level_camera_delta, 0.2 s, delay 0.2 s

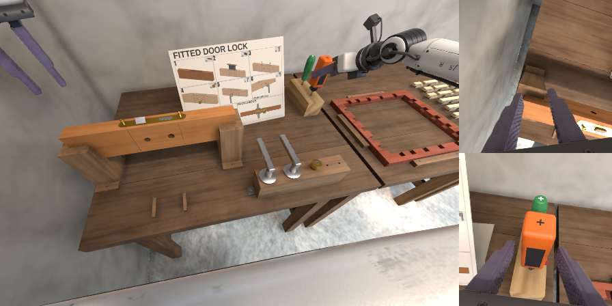R 357 342 630, -17 65 74, 98 1 21, 66. L -416 221 363, 0 100 0, 80 0 60, 38. Base. Head -10 53. Camera 519, 0 80 60, 100 0 0

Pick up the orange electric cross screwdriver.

R494521526501501500500 L500500500 B500500500
